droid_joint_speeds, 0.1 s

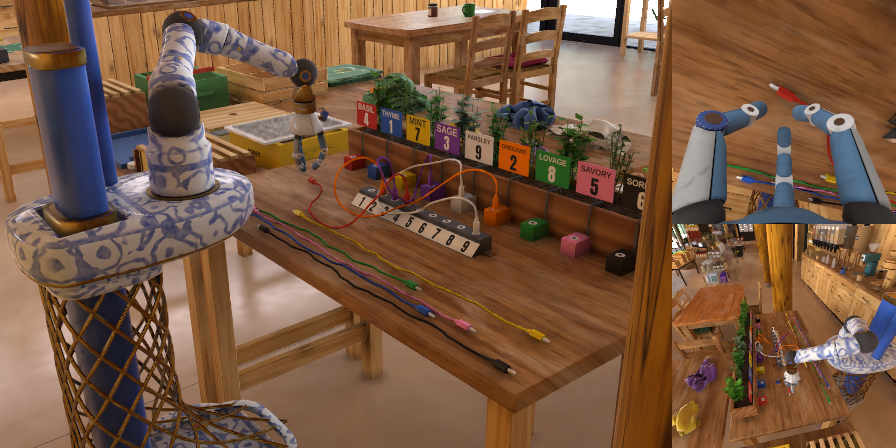R joints -66 66 -65 100 70 64 74, 504 198 880, 1 4 -100, -13 -99 -4, 30, tips 0 -30 147, 17 10 147, -16 10 147. Torso joints 578. Base. Camera -532 -1471 1505, 52 77 -38, 82 -57 -4

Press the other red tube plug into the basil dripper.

[-0.01, 0.03, -0.03, 0.01, 0.04, 0.03, -0.02, 0.79, 0.000, 0.000, 0.000, 0.000, 0.000, 0.000, 0.000, 0.000, 0.000, 0.001, 0.000, 0.000, 0.00]
